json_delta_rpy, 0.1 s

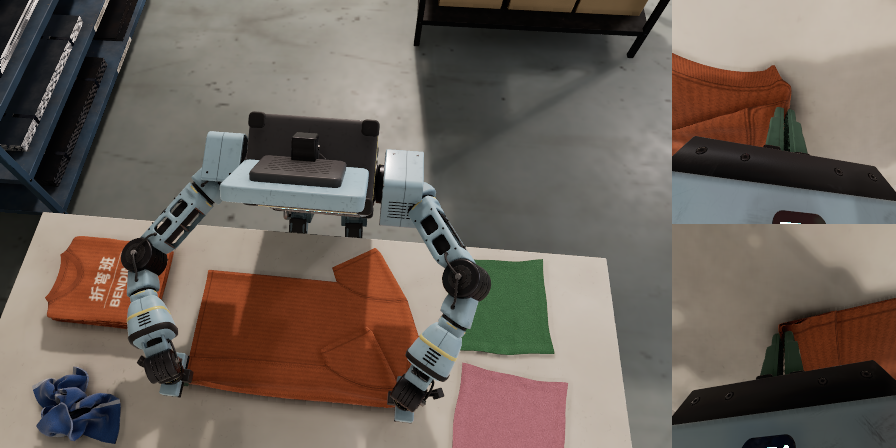R 605 -326 853, -1 0 -100, -100 0 1, 5. L 606 299 851, -1 0 -100, 100 -1 -1, 3. Base. Camera 849 183 2418, -45 -7 -89, -11 99 -3

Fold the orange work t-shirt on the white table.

{"right": {"position": {"x": 3.8, "y": 0.0, "z": -2.2}, "rotation": {"roll": 0.1, "pitch": -0.1, "yaw": 0.0}, "grip": 0.06}, "left": {"position": {"x": 3.5, "y": 0.0, "z": -2.5}, "grip": 0.00}}
